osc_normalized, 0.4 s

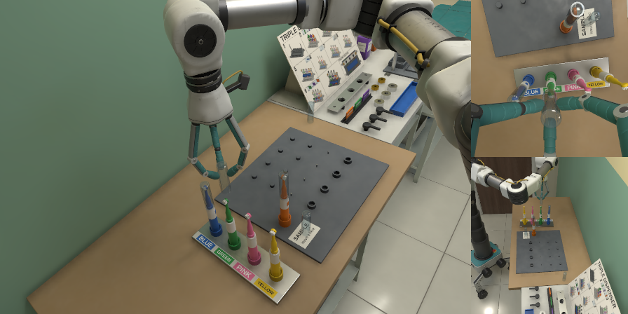R 369 -448 1123, 0 -1 -100, -18 98 -1, 16, tips 0 -13 198, 14 8 199, -12 8 199. Base. Camera 283 50 1610, 8 -74 -67, -99 0 -11

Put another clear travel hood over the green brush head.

[0.010, 0.018, 0.000, 0.000, 0.000, 0.000, 0.99, 0.000, 0.000, 0.000, 0.000, 0.000, 0.000, 0.000, 0.000, 0.000, 0.000, 0.000, 0.000]
